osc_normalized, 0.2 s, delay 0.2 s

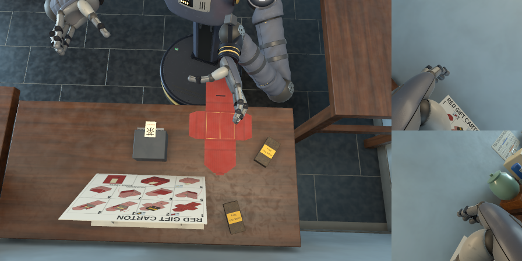R 514 -150 482, 77 64 0, 64 -76 8, 96, tips 15 -12 123, 21 106 124, 4 106 125, -13 107 122, -28 104 102. L 531 188 398, 90 -44 -4, -44 -89 -11, 96, tips 15 36 107, 21 -129 108, 4 -130 109, -13 -130 105, -30 -123 86. Camera 777 234 1075, -23 -8 -97, -33 94 0

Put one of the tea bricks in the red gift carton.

[0.000, 0.000, 0.000, 0.000, 0.000, 0.000, -1.00, 0.000, 0.000, 0.000, 0.000, 0.000, 0.000, 0.000, 0.000, 0.000, 0.000, 0.000, 0.000, 0.000, 0.000, 0.000, 0.119, 0.088, -0.147, 0.070, 0.106, -0.052, -1.00, 0.000, 0.000, 0.000, 0.000, 0.011, 0.007, 0.000, 0.012, 0.013, 0.000, 0.014, 0.013, 0.000, 0.000, 0.000]
